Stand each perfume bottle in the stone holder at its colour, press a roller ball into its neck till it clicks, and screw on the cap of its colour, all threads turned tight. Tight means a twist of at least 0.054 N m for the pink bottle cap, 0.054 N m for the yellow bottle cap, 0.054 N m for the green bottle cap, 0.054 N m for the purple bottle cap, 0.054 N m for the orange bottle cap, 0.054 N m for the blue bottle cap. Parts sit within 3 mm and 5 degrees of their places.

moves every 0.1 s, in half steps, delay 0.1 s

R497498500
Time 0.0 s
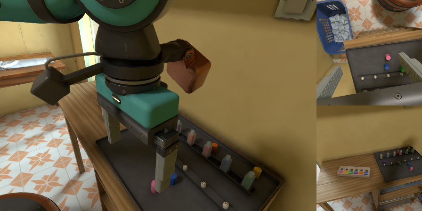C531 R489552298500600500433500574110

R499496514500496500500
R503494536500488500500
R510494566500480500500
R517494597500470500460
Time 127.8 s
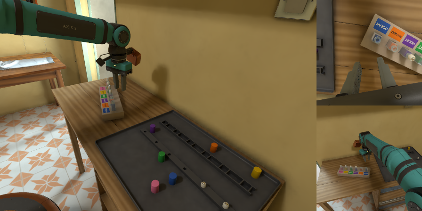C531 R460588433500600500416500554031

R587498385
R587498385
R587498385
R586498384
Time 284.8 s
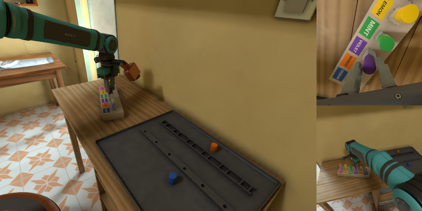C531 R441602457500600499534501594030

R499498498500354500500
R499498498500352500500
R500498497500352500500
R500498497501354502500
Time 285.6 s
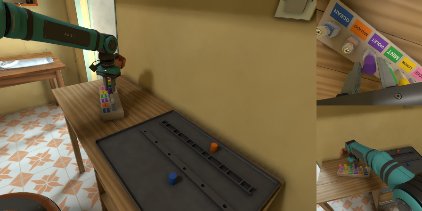C531 R441602457500600500404500528030

R499498498500354500500
R500498497500354500500
R500498497498354501500
R500498497498354501500
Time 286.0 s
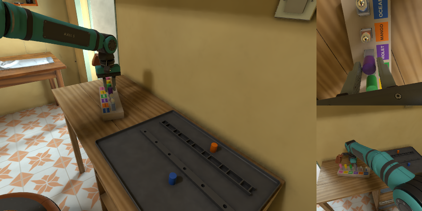C531 R441602457501600500414501449030

R500498500498354501500
R499498498500354500500
R499496498500354500500
R499496498500360500500
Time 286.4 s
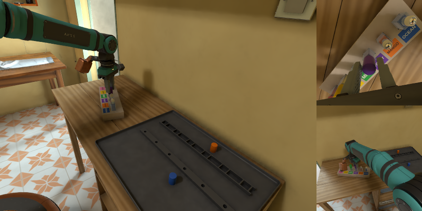C531 R441602457500600500478500402030

R499498498498368501500
R499498498498390501500
R500498497498416501490
R500498497500448500500
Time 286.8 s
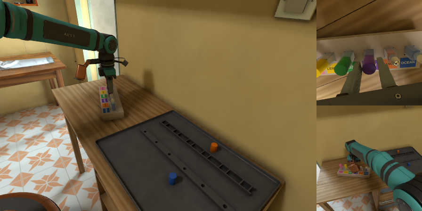C531 R441602457500600500550500413030

hold
R499498498500490500495
hold
hold
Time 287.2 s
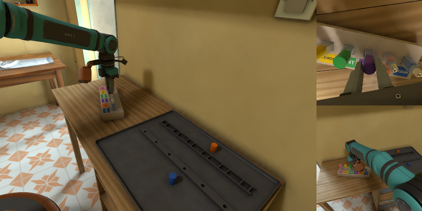C531 R441602457500600500568500427023

hold
R499498498500546500500
R499498498502590499500
R500498497500628500500
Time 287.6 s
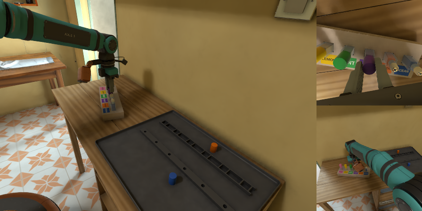C531 R441602457500600500560500420023

R500498497500640500500
R500498497500644500500
R500498497502646499500
R500498497502646499500
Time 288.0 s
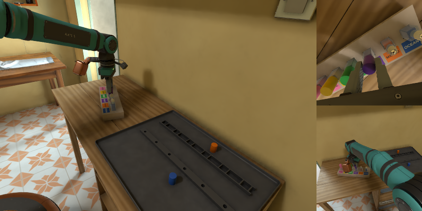C531 R441602457500600500488500401023

R500498497502646499500
R500498497500646500500
R500498497500646500500
R500498497499646498500
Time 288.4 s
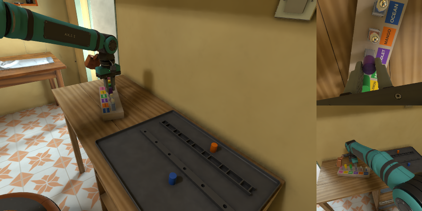C531 R441602457499600500419500441023

R500498497499646498500
R500498497499646498500
R500498497500646497500
R500498497500646497500
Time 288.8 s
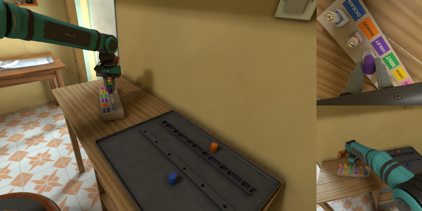C531 R441602457499600500402499518023

R500498497500646497500
R500498497499646498500
R500498497499646498500
R500498497499646498500
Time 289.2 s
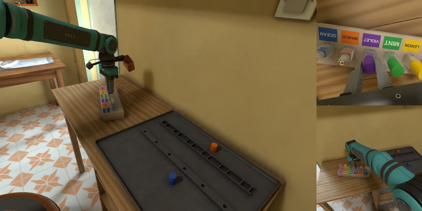C531 R441602457500600500446499584023

R500498497499646498500
R499498498499646498500
R499498498499646498500
R499498498500646500500
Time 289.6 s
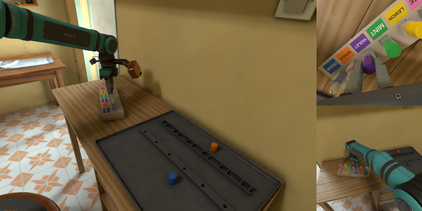C531 R441602457500600500524500597023

R500498497500648500500
R500498497500648500500
R500498497498646501500
R499498498498640501500
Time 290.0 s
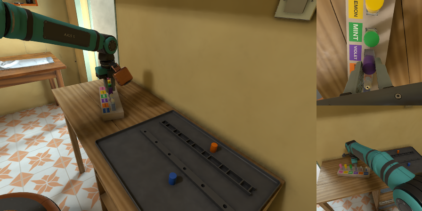C531 R441602457500600501587499549023

R499498498498632501500
R499498498500610500500
R500498497500584500510
R500498497500552500507
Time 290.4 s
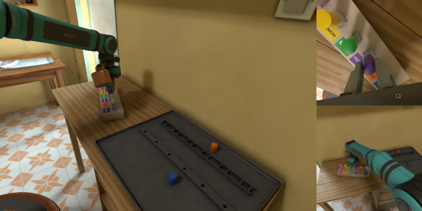C531 R441602457500600500598500481023

hold
R499498498500510500500
R499498498
hold
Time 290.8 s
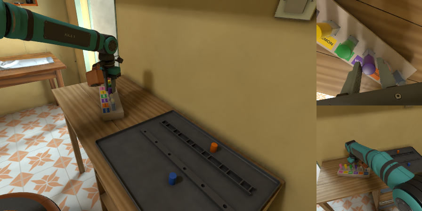C531 R441603457500600500593500464030

hold
R499498498500456500500
R499498498500410500500
R499498498500374500500
R500498497500360500500
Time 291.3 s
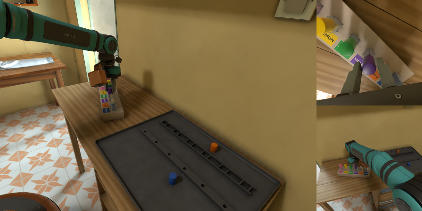C531 R441603457500600500598500482030

R500496497500358500500
R500496497500356500500
R499496498500356500500
R499498498500356500500
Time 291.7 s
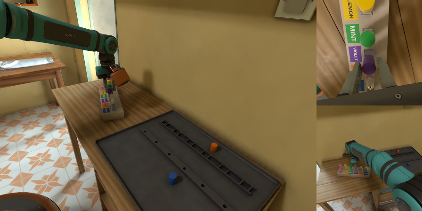C531 R441603457500600500583500556030

R499498498500356500500
R499498498500356500500
R499498498500354500500
R500498497501354502500
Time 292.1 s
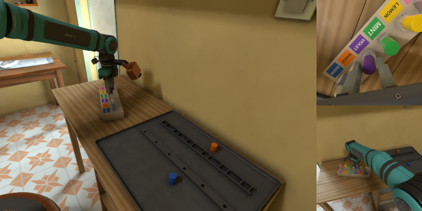C531 R441603457500600499517501599030

R500498497501356502500
R500496497501356502500
R499496498503356500500
R499496498503362500500
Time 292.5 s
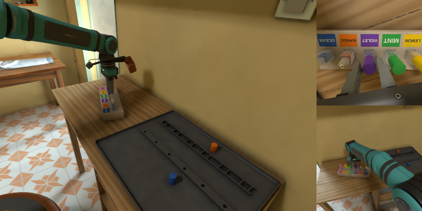C531 R441603457500600499440501580030

R499498498501370502500
R500498497500392500500
R500498497500418500490
R500498497500448500500
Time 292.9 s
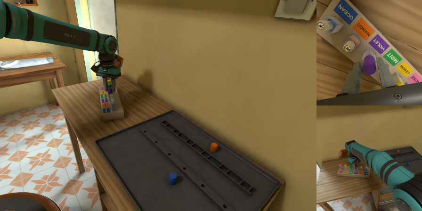C531 R441603457500600500402500519030

hold
R499498498500490500495
hold
hold
